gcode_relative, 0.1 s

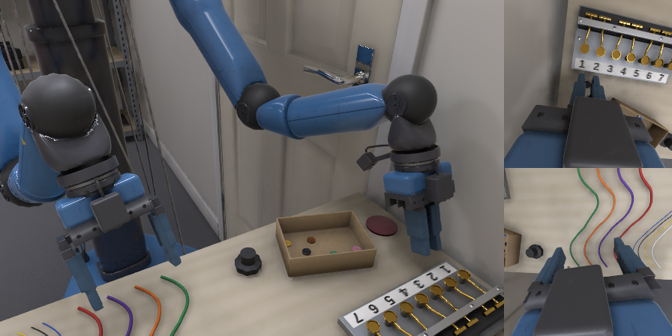R 559 -114 84, 41 9 -91, 2 -100 -9, 94. L 724 285 45, 40 -5 -92, -13 -99 0, 14. Camera 916 -186 443, -70 50 -52, 58 81 0

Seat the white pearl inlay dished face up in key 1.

T2 G91 G1 X13.6 Y1.5 Z1.3 A0.3 B1.6 C0.0 S9.8
